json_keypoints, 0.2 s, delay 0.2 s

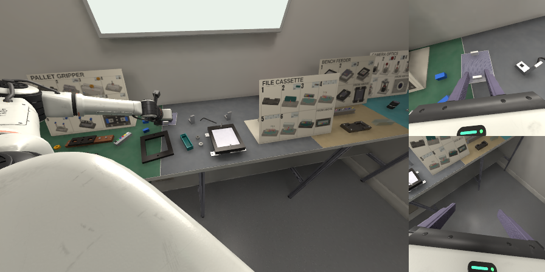R 326 -328 324, 56 4 -83, 0 -100 -5, 128. L 495 589 31, 52 44 -73, 64 -77 0, 46. Base. Head 36 45. Camera 135 48 514, 57 42 -71, 59 -80 0
{"right": {"points": [259.7, -332.7, 423.5, 326.3, -253.7, 327.6, 326.4, -401.5, 320.0]}, "left": {"points": [432.7, 536.4, 119.3, 516.5, 563.4, 31.3, 474.2, 614.1, 31.4]}, "base": [0.0, 0.0, 0.000], "head": [0.636, 0.785]}

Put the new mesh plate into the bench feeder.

{"right": {"points": [259.8, -332.7, 423.4, 326.4, -253.7, 327.5, 326.5, -401.5, 320.0]}, "left": {"points": [432.1, 536.5, 112.6, 503.2, 578.8, 24.7, 486.6, 598.8, 24.7]}, "base": [0.1, 0.0, 0.000], "head": [0.634, 0.784]}
